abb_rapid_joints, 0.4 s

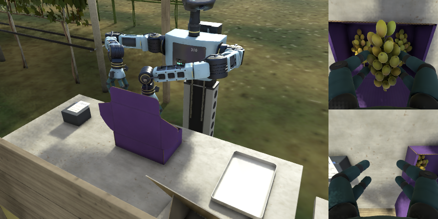R joints 85 81 -78 130 88 -90 -41, 395 -296 199, 15 0 -99, 0 100 0, 49, tips 19 -33 131, 19 33 131, -19 33 131, -19 -33 131. L joints 100 6 -102 74 104 -83 -23, 482 -30 167, -4 1 -100, -1 100 1, 48, tips 19 32 131, 19 -32 131, -19 -36 131, -19 33 131. Torso joints 696. Base. Camera 1341 543 856, -73 -42 -53, -49 87 -1
T_ROB_R: MoveAbsJ [85.4,81.4,-78.3,130.1,87.6,-90.2,-41.4], vmax, fine, tool0;
T_ROB_R: g_MoveTo 49.2;
T_ROB_R: Set_thumb [18.8,-32.8,131.0];
T_ROB_R: Set_index [18.6,32.5,131.0];
T_ROB_R: Set_middle [-18.6,32.9,131.2];
T_ROB_R: Set_ring [-18.6,-33.2,131.1];
T_ROB_L: MoveAbsJ [99.7,5.8,-102.2,74.4,104.0,-83.3,-22.9], vmax, fine, tool0;
T_ROB_L: g_MoveTo 47.6;
T_ROB_L: Set_thumb [18.8,31.8,130.9];
T_ROB_L: Set_index [18.6,-31.9,131.0];
T_ROB_L: Set_middle [-18.6,-35.9,131.2];
T_ROB_L: Set_ring [-18.6,33.5,131.1];
Set_torso [696.3];
Set_base [0.0,0.0,0.0];

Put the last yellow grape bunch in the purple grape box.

T_ROB_R: MoveAbsJ [85.4,81.5,-78.3,130.1,87.6,-90.1,-41.5], vmax, fine, tool0;
T_ROB_R: g_MoveTo 49.9;
T_ROB_R: Set_thumb [18.8,-33.3,130.6];
T_ROB_R: Set_index [18.6,32.6,130.3];
T_ROB_R: Set_middle [-18.6,33.0,130.5];
T_ROB_R: Set_ring [-18.6,-33.1,131.2];
T_ROB_L: MoveAbsJ [96.6,4.3,-103.4,73.0,100.8,-79.7,-23.3], vmax, fine, tool0;
T_ROB_L: g_MoveTo 33.0;
T_ROB_L: Set_thumb [18.9,24.4,129.8];
T_ROB_L: Set_index [18.6,-17.3,128.0];
T_ROB_L: Set_middle [-18.6,-20.4,128.9];
T_ROB_L: Set_ring [-18.6,16.9,128.1];
